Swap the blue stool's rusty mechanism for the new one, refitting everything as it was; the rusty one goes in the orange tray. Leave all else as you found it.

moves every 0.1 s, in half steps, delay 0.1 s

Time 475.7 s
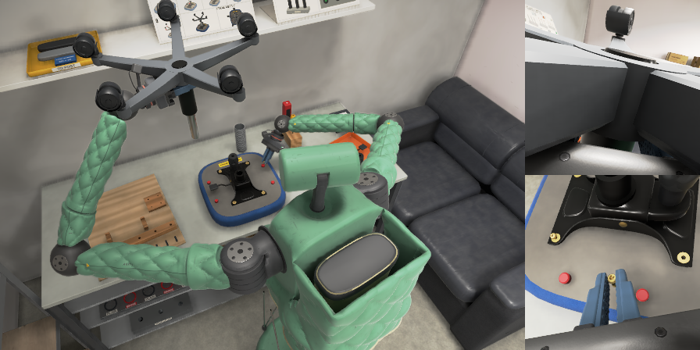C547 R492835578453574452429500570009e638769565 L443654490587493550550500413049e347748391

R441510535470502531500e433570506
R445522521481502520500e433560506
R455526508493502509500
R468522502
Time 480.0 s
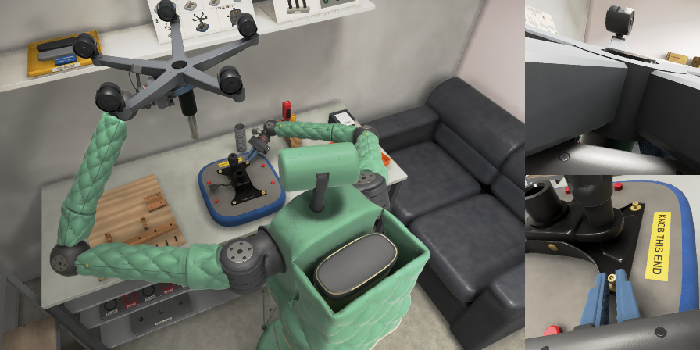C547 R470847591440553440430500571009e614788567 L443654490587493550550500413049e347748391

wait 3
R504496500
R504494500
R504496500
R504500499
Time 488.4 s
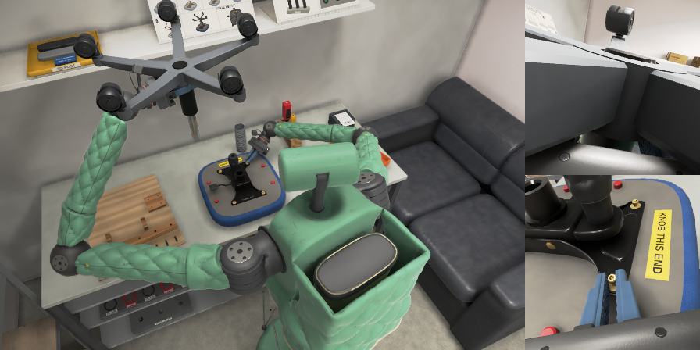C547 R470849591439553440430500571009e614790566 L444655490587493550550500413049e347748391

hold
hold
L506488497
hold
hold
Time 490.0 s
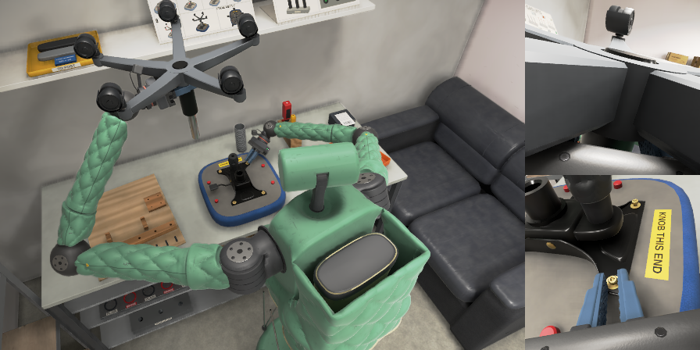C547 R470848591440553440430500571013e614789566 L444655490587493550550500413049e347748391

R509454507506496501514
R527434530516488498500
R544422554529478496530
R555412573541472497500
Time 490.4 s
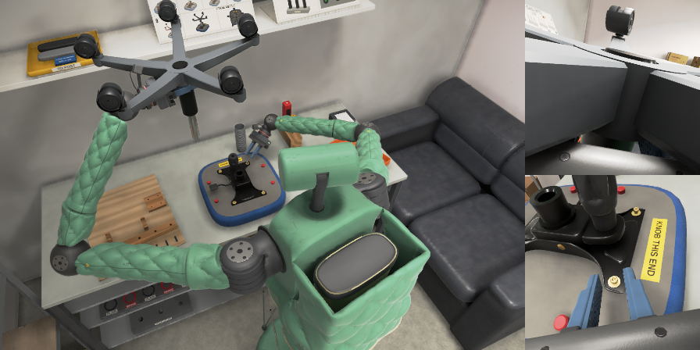C547 R474839595444558442426495567037e615785568 L444655490587493550550500413049e347748391

R564410585545468496516
R567412589545466494500e485428520
R567414591547464494517e481428520
R571424596545462492500
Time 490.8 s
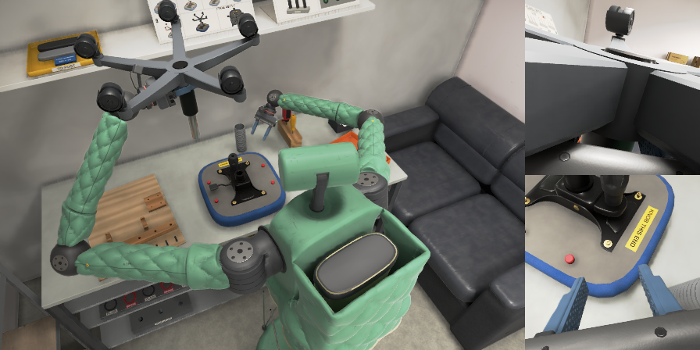C547 R487820614459578452412480543070e617769571 L444655490587493550550500413049e347748391

R576434600544462489503
R579446607544460487500
R581458611542458487500
R584470617540456485500e462462511
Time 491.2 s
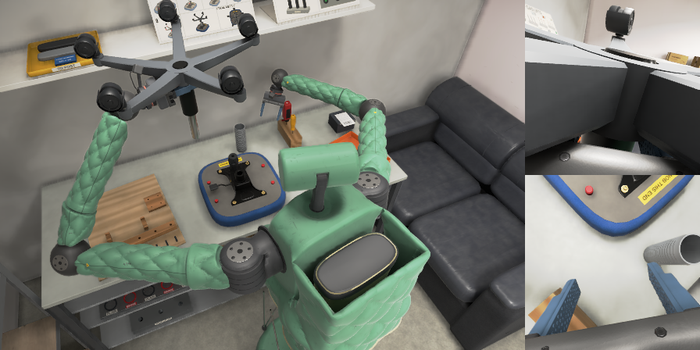C547 R503808636477593471403478508080e617757573 L444655490587493550550500413049e347748391

R584482615536458482500e460464511
R581490609532460482500
R576494602530462484500
R555496575524472487500
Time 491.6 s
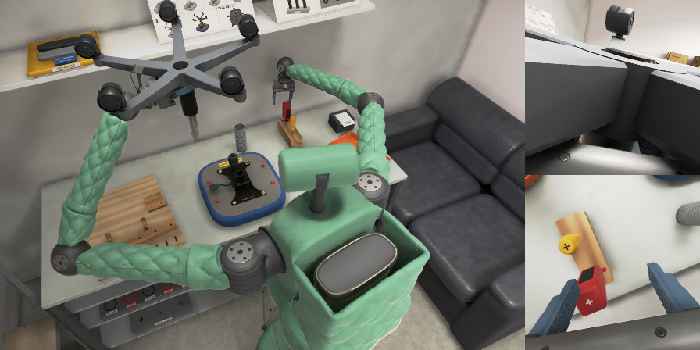C547 R520804661494599491404492474080e615749575 L444655490587494550550500413049e347748391

R536500549515482490500
R517500522509492495500
hold
hold
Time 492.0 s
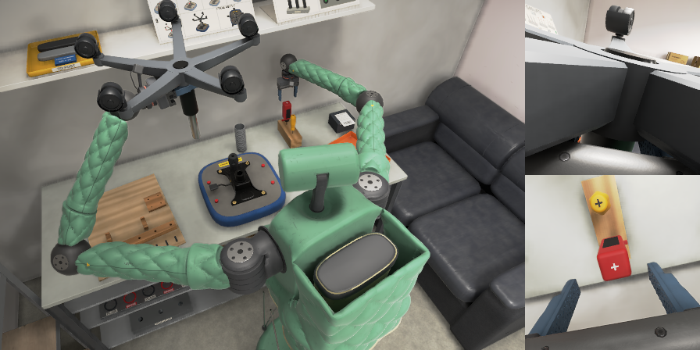C547 R526804670500600500407500463080e613747575 L444655490587493550550500413049e347748391

hold
hold
hold
R499496496
hold
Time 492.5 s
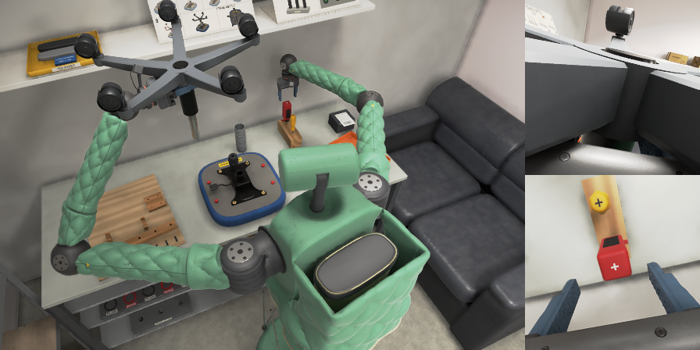C547 R526805670500600500407500463080e613747575 L444655490587493550550500413049e347748391

hold
R502496496
hold
R502498496500498500497
R502508496500498500497
R500522496
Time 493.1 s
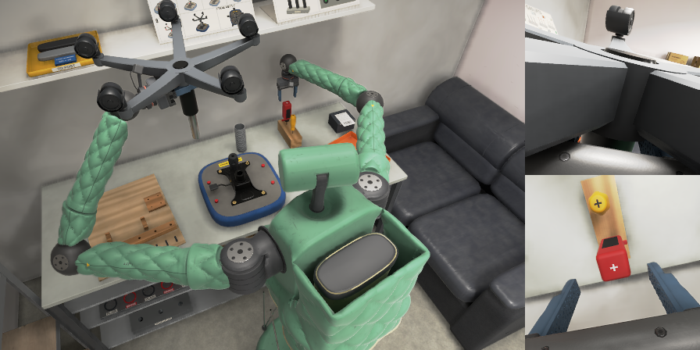C547 R526805670500600500407500463080e613747575 L444655490587493550550500413049e347748391

R500538496500500500497
R500550498500500500492
R502558496
R502558496500500500495
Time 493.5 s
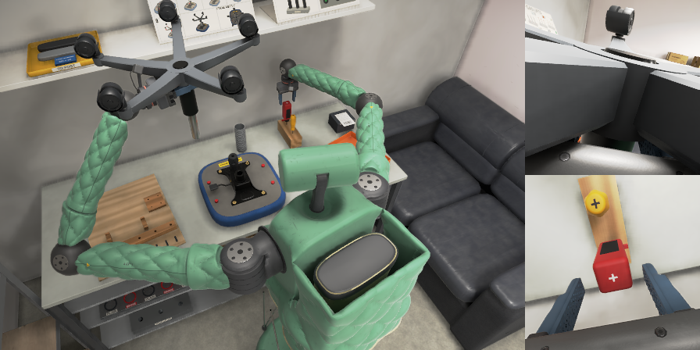C547 R526813670500600500407500462069e613750575 L444655490587493550550500413049e347748391

R502558496
R502554496
R502540496
R502526496
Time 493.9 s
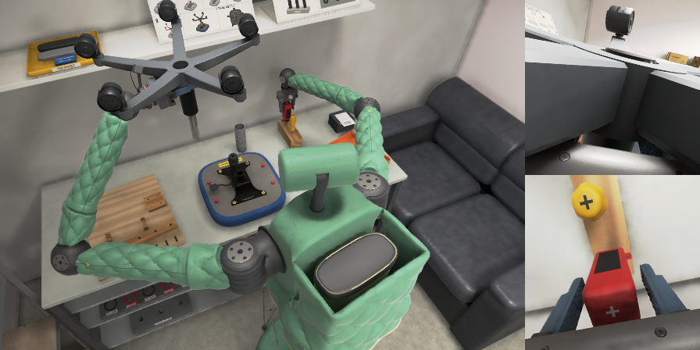C547 R526826669500600500407500462064e612756575 L444655490587493550550500413049e347748391

R500510496
hold
hold
R502496498502500502460
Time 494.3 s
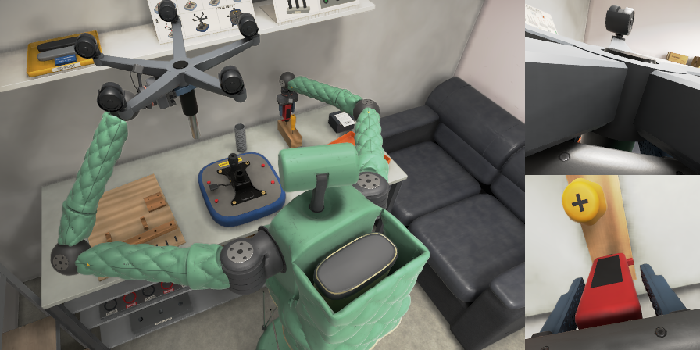C547 R526830669500600500407500462064e611757575 L444655490587493550550500413049e347748391

R502496498502500502460
R502496498500500500460
R500496498500500500460
R500496496500500500460
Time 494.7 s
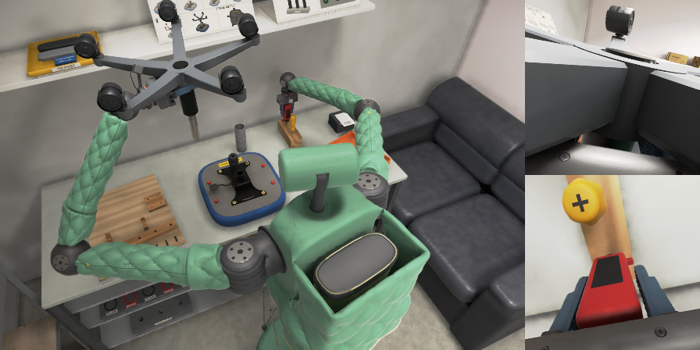C547 R526830669500600500407500462042e612758575 L444655490587493550550500413049e347748391

R500496496500500500490
R500496496500500500490
R500496496500500502490
hold
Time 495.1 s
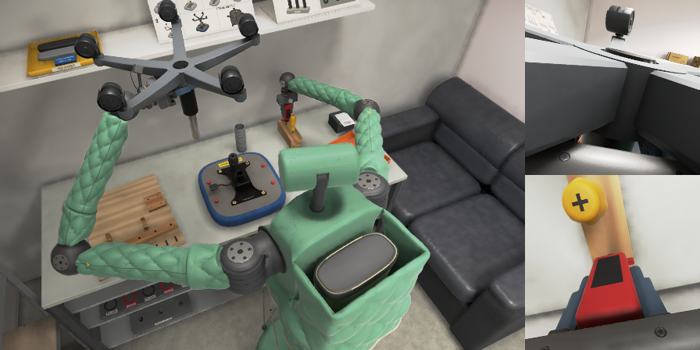C547 R526830669501600500407501462042e612757575 L444655490587493550550500413049e347748391

hold
R500492498
R500480498
R500464496
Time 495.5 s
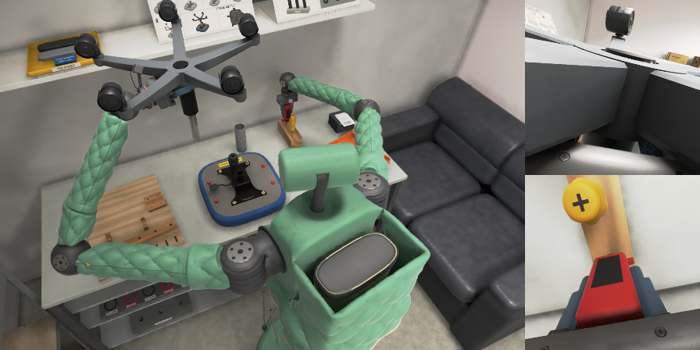C547 R526830669500600500407500462042e612757575 L444655490587493550550500413049e347748391

R500444496
R500432496
R500428496
R500432496
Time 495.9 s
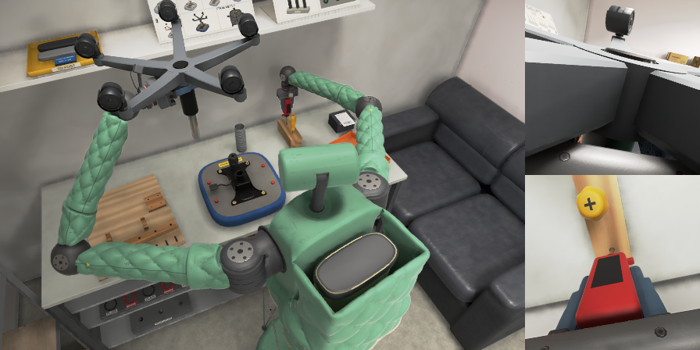C547 R526821669500600500407500462042e613754575 L444655490587493550550500413049e347748391

R500444498
R502460498
R502476498
hold
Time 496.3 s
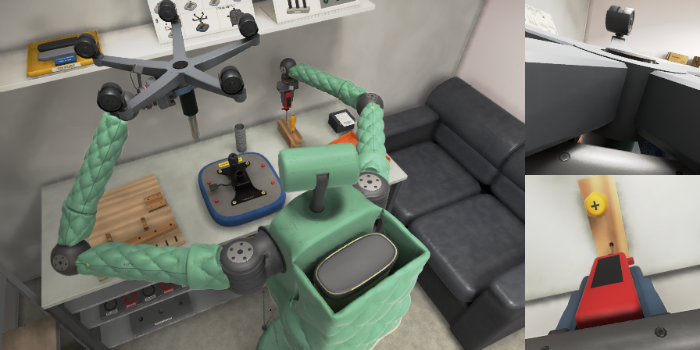C547 R526809669500600500407500462042e614750575 L444655490587493550550500413049e347748391

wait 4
R502494498
hold
hold
hold
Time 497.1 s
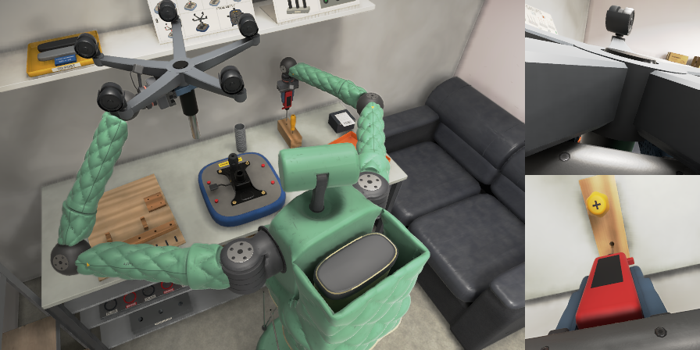C547 R526809669500600500407500462042e614749575 L444655490587493550550500413049e347748391

R492494483
R482494468e477502505
R468496448e481502504
R456494432e483502504
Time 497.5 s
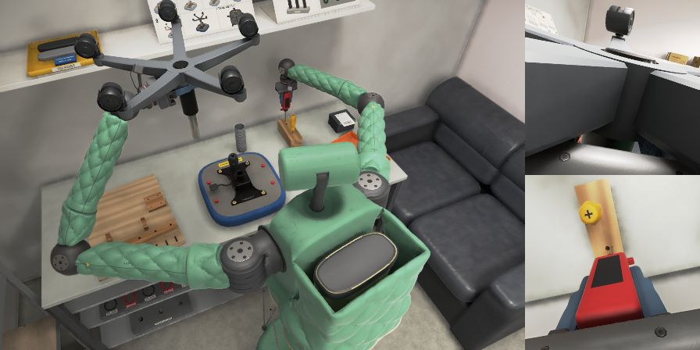C547 R523808665500600500407500462042e615749575 L444655490587493550550500413049e347748391

R446496417
R442494412
R439494410498500500500
R437496407
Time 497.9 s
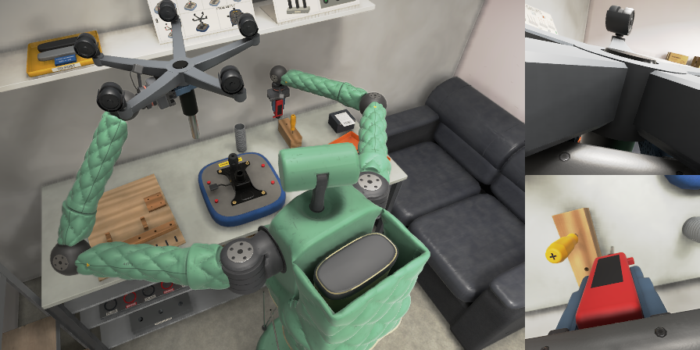C547 R511808648500600501407500462042e617748574 L444655490587493550550500413049e347748391

R439494410
R441494410
R439496408
R439496410
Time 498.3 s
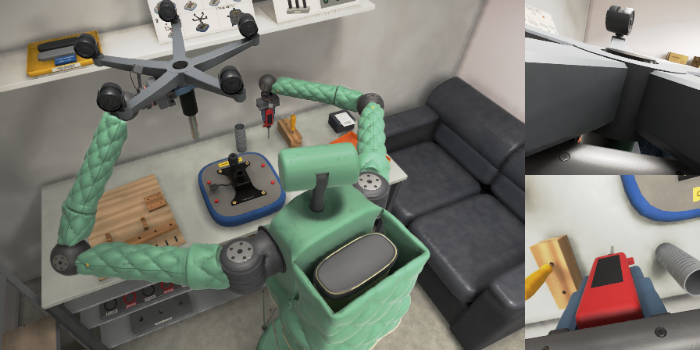C547 R498809629500600500407500462042e614749575 L444655490587493550550500413049e347748391

R437496407e448506510
R441496410e446504509
R441494410e444504509
R441494410
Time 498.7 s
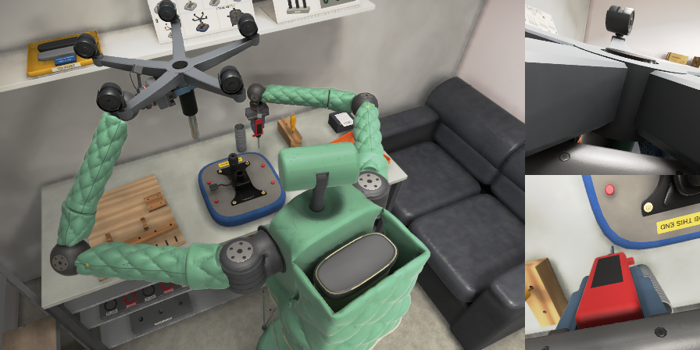C547 R484809610500600500407500462042e608749576 L444655490587493550550500413049e347748391

R446494417
R455496428
R467496445
R480496465
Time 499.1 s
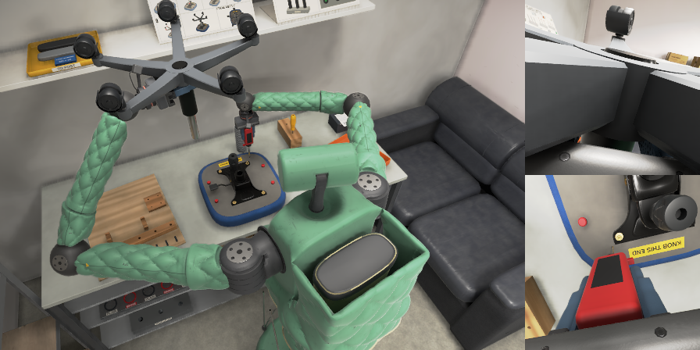C547 R472808593500600500407500462042e600750577 L444655490587493550550500413049e347748391

R492496483
hold
hold
hold
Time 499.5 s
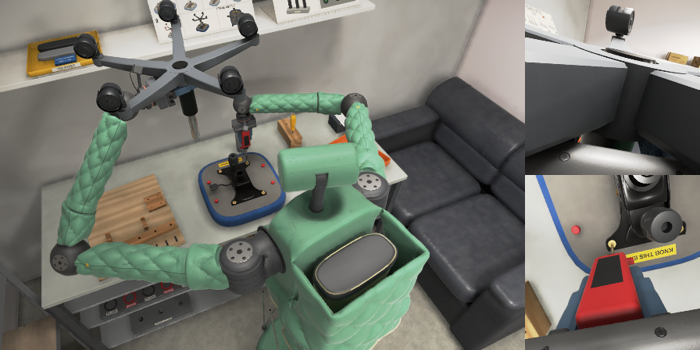C547 R470809590500600500407500462042e597750577 L444655490587493550550500413049e347748391

hold
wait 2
R504496500
hold
hold
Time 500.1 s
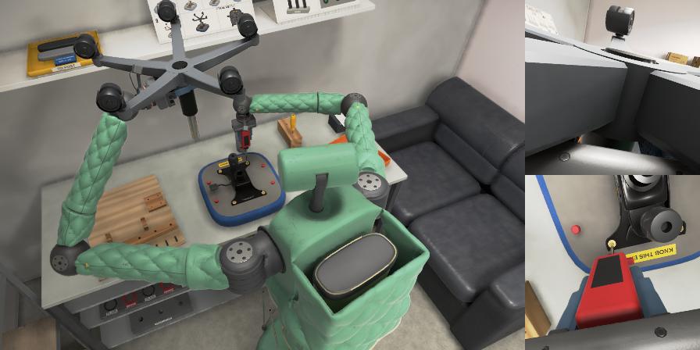C547 R470809590500600500407500462042e597750578 L444655490587493550550500413049e347748391

hold
R506504499
R506514501
R504518500
R504518499
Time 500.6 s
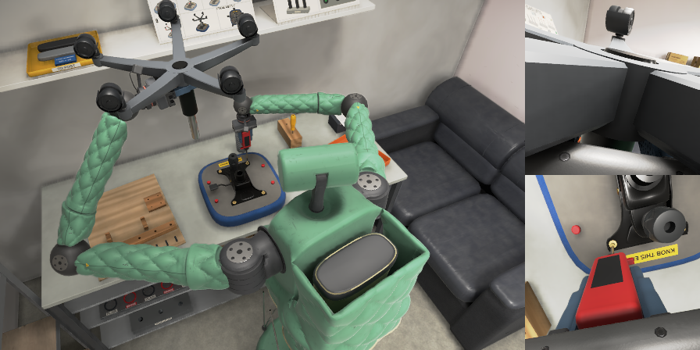C547 R471810590500600500407500462042e598751577 L444655490587493550550500413049e347748391

R504516499
R504514499
R504516499
hold
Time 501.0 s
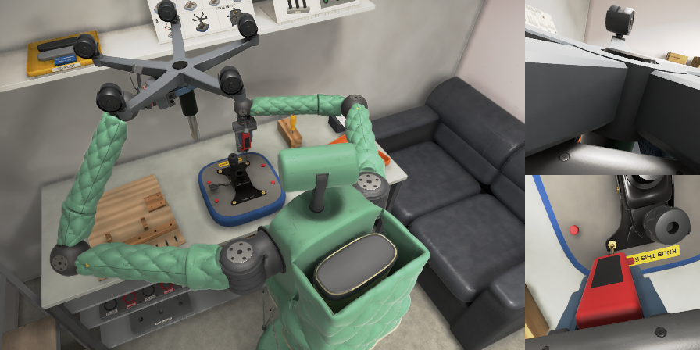C547 R470813590499600500407500462042e598753577 L444655490587493550550500413049e347748391

hold
R504516500
hold
hold
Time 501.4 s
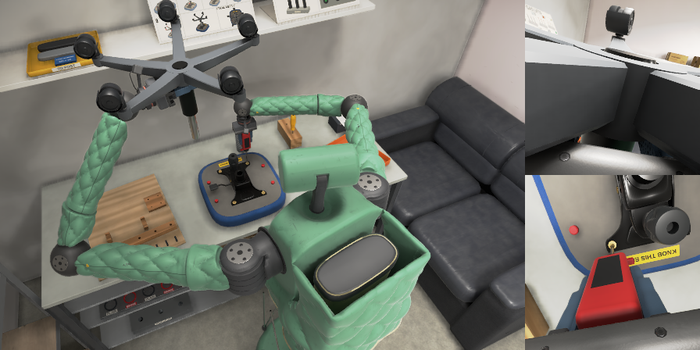C547 R470813591500600500407500462042e597753577 L444655490587493550550500413049e347748392

R506516499
hold
R504518499
hold
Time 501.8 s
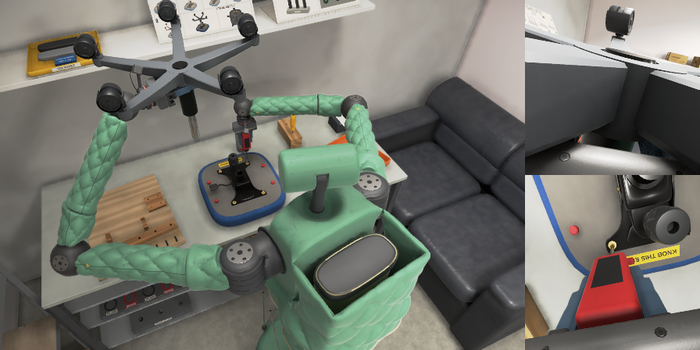C547 R470813591499600500407499462042e597753577 L444655490587493550550500413049e347748392

hold
hold
hold
R506518499
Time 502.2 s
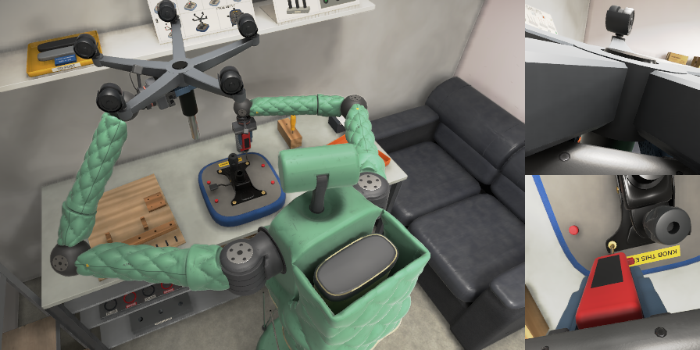C547 R470813591500600500407500462042e597753577 L444655490587493550550500413049e347748392

hold
hold
hold
hold
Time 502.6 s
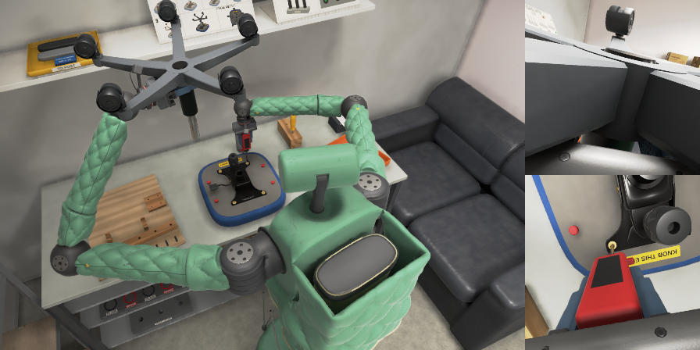C547 R470813591500600500407500462042e597753577 L444655490587493550550500413049e347748392

hold
hold
hold
hold
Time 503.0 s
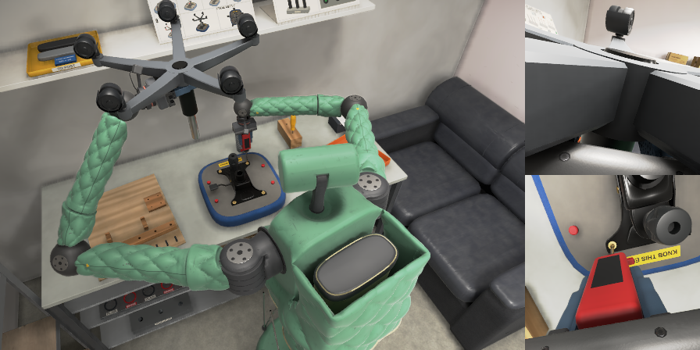C547 R470814591500600500407500462042e597753577 L444655490587493550550500413049e347748392

hold
hold
hold
hold
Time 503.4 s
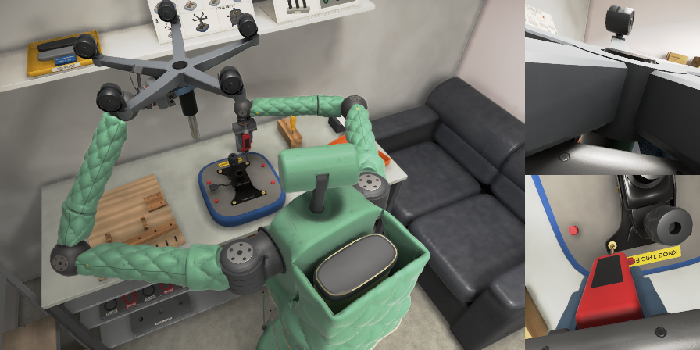C547 R470814591500600500407500462042e597753577 L444655490587493550550500413049e347748392

hold
hold
hold
hold
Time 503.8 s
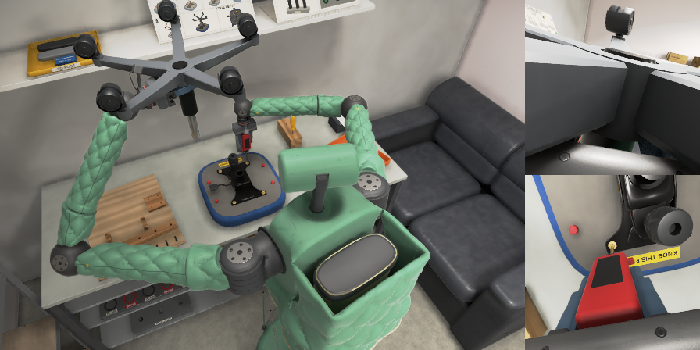C547 R470814591500600500408500461042e597753577 L444655490587493550550500413049e347748391

hold
hold
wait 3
R504504499500502500500
R504498499500500500500
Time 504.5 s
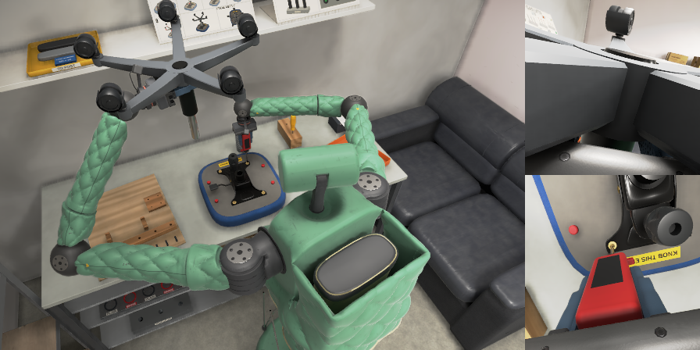C547 R470814591500600500408500461042e597753577 L444655490587493550550500413049e347748391

R504494499500494500500
R504488499500492500500
R504478497502494500500
R504470497
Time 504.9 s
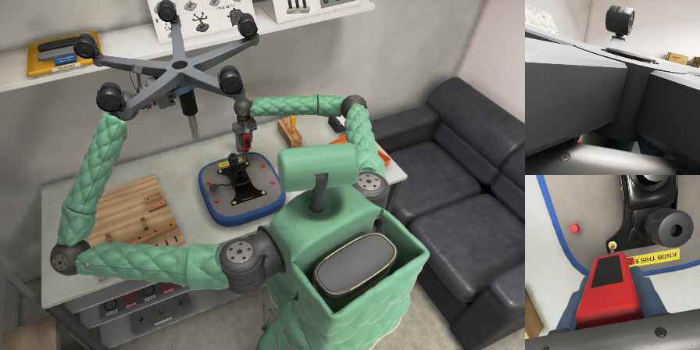C547 R470813591500600500410500457042e598753577 L444655490587493550550500413049e347748391

R504478497500500500500
hold
hold
hold
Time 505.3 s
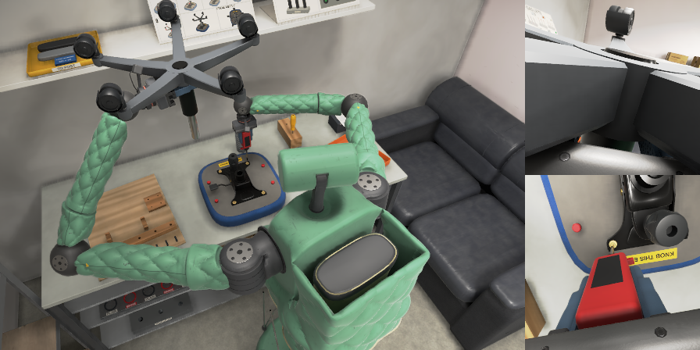C547 R471810590500600500410500457042e598751577 L444655490587493550550500413049e347748391

hold
R508494487
R516492470
R525490449
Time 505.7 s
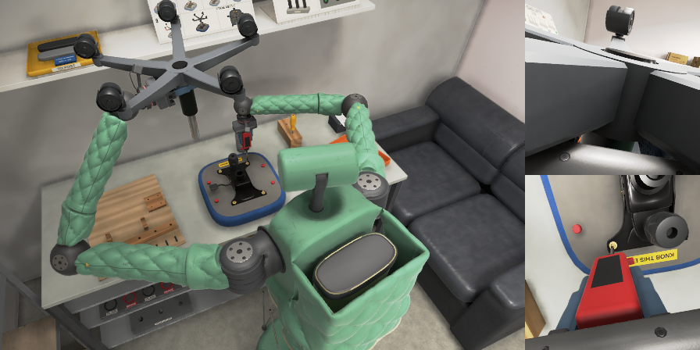C547 R471810589500600500410500457042e598751577 L444655490587493550550500413049e347748391

R532490434e516500498
R538492418e516496498
R539492410e521504497
R542494406e517510496
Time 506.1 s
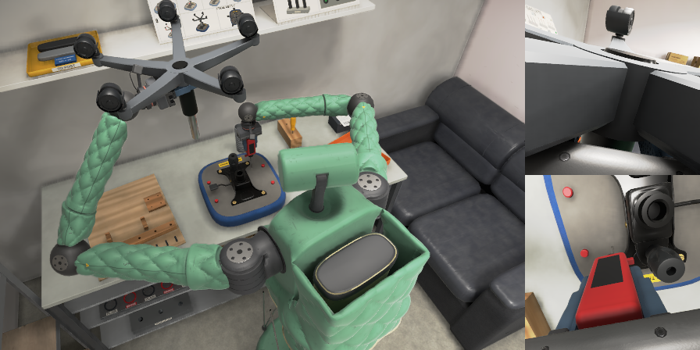C547 R478809573500600501410500457042e604750577 L444655490587493550550500413049e347748391

R542494406e519508496
R542500404e514508498
R542496406
R539498416
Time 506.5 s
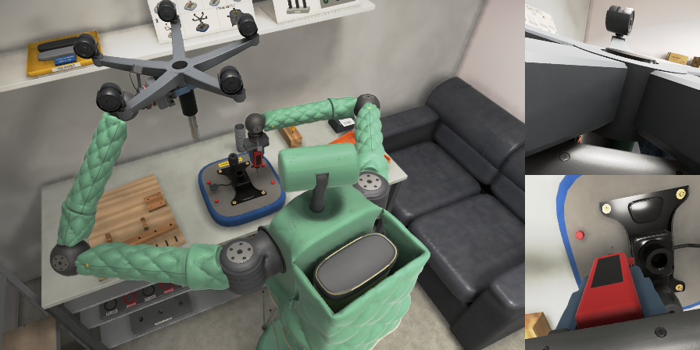C547 R486809554500600501410500457042e611751576 L444655490587493550550500413049e347748391

R534496426
R525498447
R517498464
R510498481
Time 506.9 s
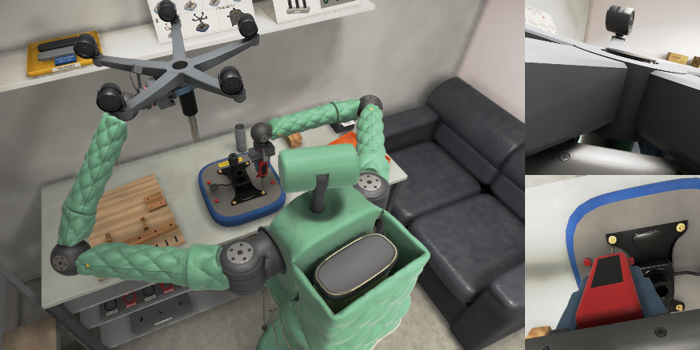C547 R492809540500600500410500457042e613752575 L444655490587493550550500413049e347748391

hold
hold
hold
R502504500
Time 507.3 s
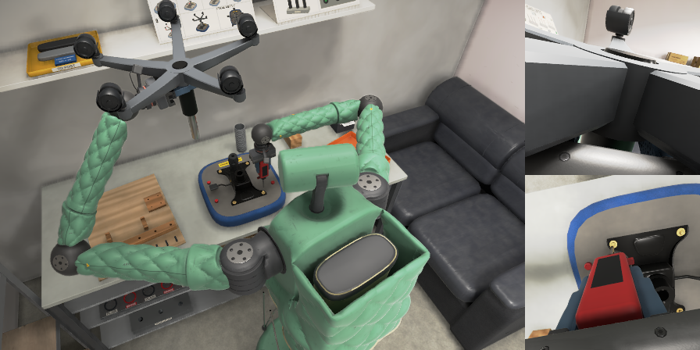C547 R492809539500600500410500457042e613752575 L444655490587493550550500413049e347748392

R500514500
R500520500
R502520498
R504514499
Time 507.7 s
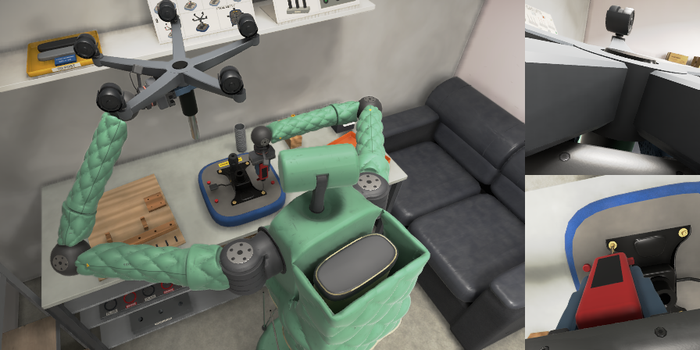C547 R492812539500600500410500457042e613754575 L444655490587493550550500413049e347748392

R504514500
R504516500
hold
R504518500
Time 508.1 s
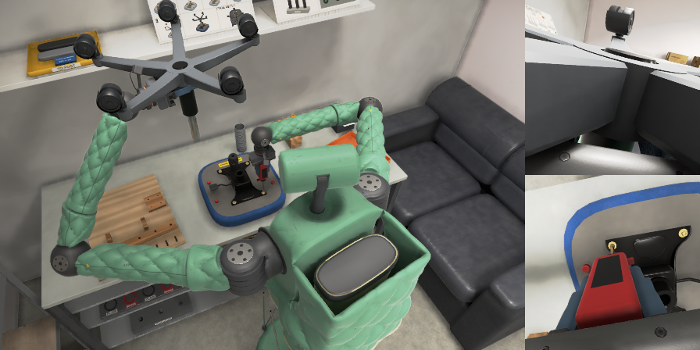C547 R492813539500600500410500457042e613754575 L444655490587493550550500413049e347748392

hold
hold
hold
R504518499
